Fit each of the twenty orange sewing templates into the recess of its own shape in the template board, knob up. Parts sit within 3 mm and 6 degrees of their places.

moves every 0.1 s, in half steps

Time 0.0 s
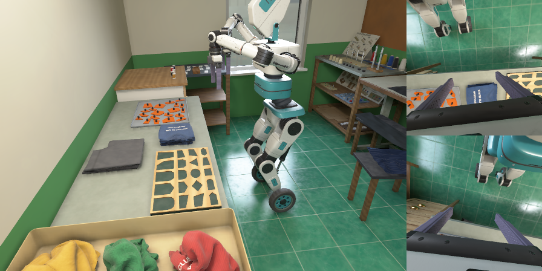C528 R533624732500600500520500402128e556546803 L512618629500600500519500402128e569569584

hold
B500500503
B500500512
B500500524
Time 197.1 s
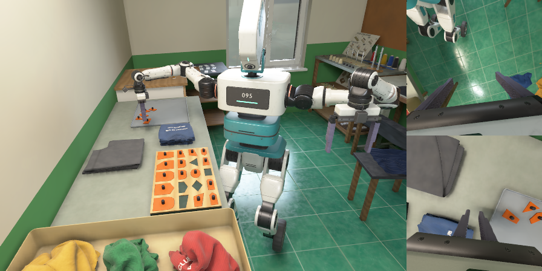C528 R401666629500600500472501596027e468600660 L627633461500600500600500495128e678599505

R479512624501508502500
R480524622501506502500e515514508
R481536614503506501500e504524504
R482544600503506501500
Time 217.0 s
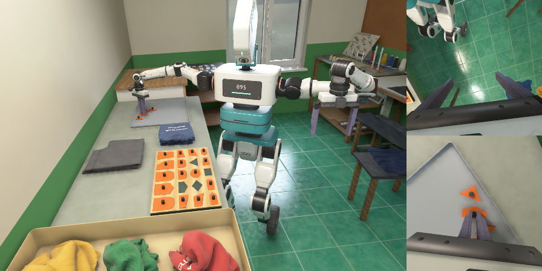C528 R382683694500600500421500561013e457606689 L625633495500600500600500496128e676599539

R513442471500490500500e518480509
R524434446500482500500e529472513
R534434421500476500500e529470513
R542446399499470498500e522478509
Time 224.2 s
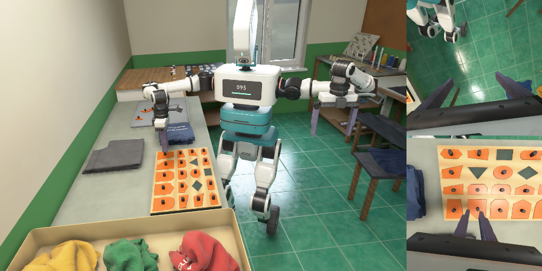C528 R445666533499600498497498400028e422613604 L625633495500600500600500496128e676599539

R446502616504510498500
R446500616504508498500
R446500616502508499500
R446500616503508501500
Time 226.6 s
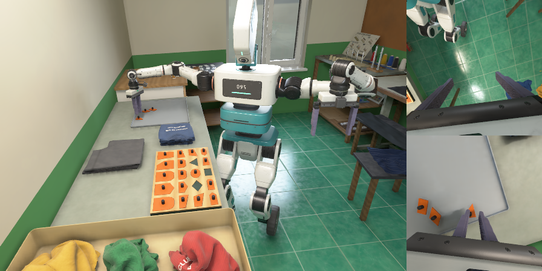C528 R378677677500600499460500408028e453605686 L625633495500600500600500496128e676599539

R486524520501502502500
R493512508
R497504504
hold
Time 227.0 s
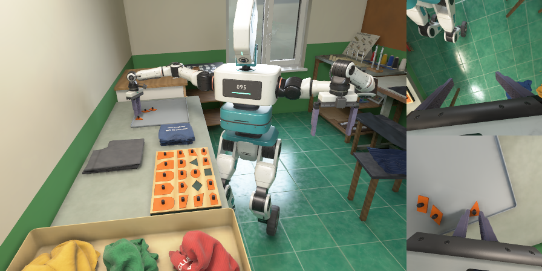C528 R377680680500600500459500409028e452607685 L625633495500600500600500496128e676599539

hold
R499508498
R499518498
R499522498
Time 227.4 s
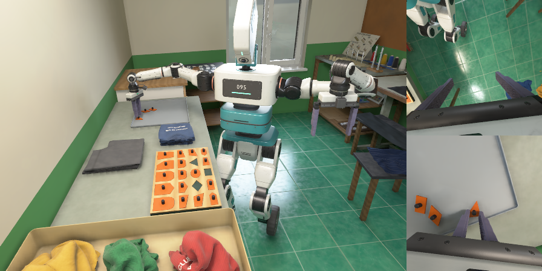C528 R377683680500600500459500409028e451607685 L625633495500600500600500496128e676599539

R497522499
R500516500
R500510500500500500479
R500506500
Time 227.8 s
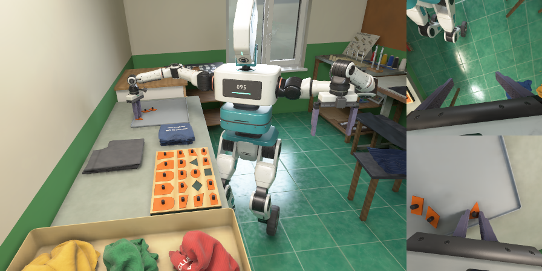C528 R376686680500600500459500409028e451608685 L625633495500600500600500496128e676599539

hold
hold
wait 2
R500498500
R500486500
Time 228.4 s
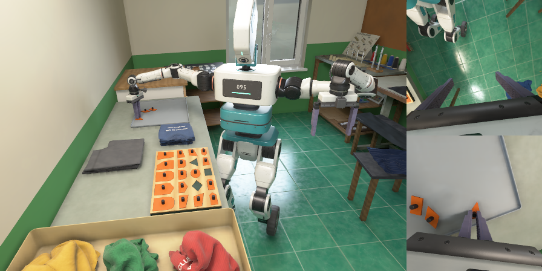C528 R376686680500600500459500409013e451608685 L625633495500600500600500496128e676599539

R502474499
R510456488
R520440472500504500500e517482512
R537434448499506498500e526484516
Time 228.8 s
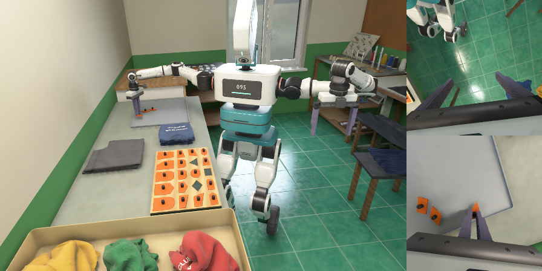C528 R378677677499600500458500409013e453605686 L625633495500600500600500496128e676599539

R553436427499508498500e529480517
R566446407499510498500e530480516
R574460397499512498500e524488513
R578480390499512498500e518492509
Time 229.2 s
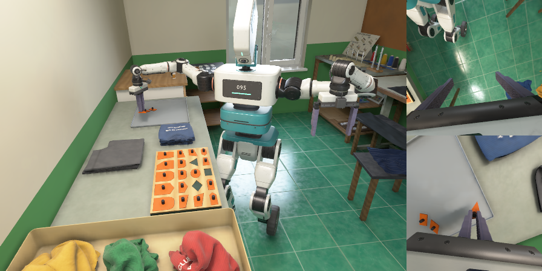C528 R391665658499600501452500412013e460601690 L625633495500600500600500496128e676599539

R579496390498512496500e506498504
R579500390498512496500
R577500389496512497500
R577502389497512499500
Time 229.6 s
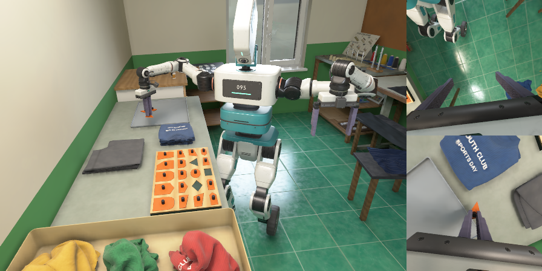C528 R408664635499600501444500417013e459600690 L625633495500600500600500496128e676599539

R578502388499514498500e455504473
R578502388498514496500e445508465
R577502389496512497500e436506451
R578502388497512499500e425512439
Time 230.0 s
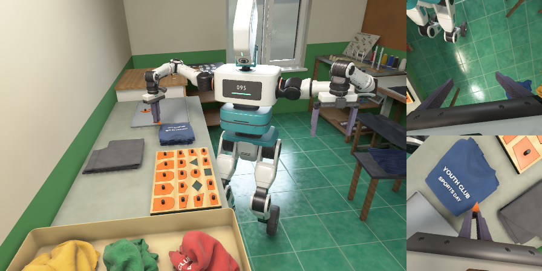C528 R425664611499600501436500423013e448600682 L625633495500600500600500496128e676599539

R578500388497512499500
R578500390499512498500
R578502390498512496500
R577502389499512498500
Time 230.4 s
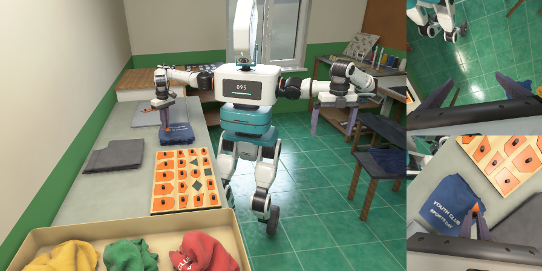C528 R441664587499600501429500429013e429605660 L625633495500600500600500496128e676599539

R578500390499512498500
R578500390497512499500
R578502390497512499500e479532339
R578508390497512499500e499524340
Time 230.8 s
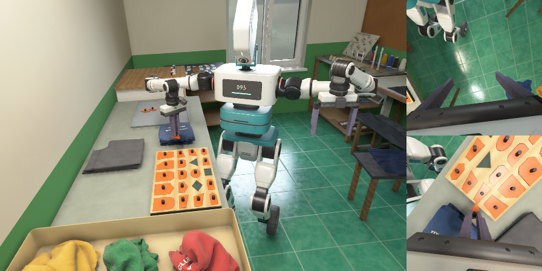C528 R458664564500600501423501436013e420613625 L625633495500600500600500496128e676599539

R576516391498512501500
R574528397497512499500
R569540404497512499500
R557546421497510499500
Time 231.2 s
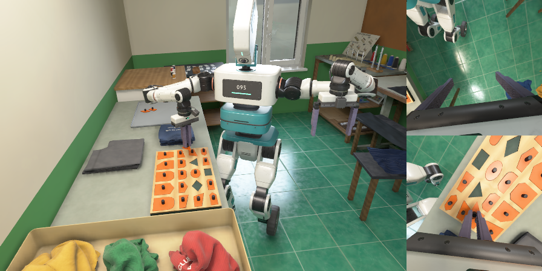C528 R474670541500600501418501443013e425619595 L625633495500600500600500496128e676599539

R543544439497506499500
R527536460497504499500
R514526475
R507514488
